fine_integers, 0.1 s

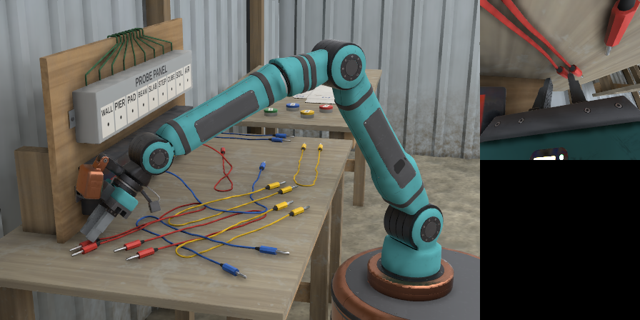R 924 500 30, 61 35 -71, -50 87 0, 31. Camera 594 1914 637, -1 -95 -30, -100 1 -1
92360,49992,3000,-6145,22987,2449,3063

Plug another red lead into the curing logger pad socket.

92648,50042,2162,-6318,23056,2558,3151
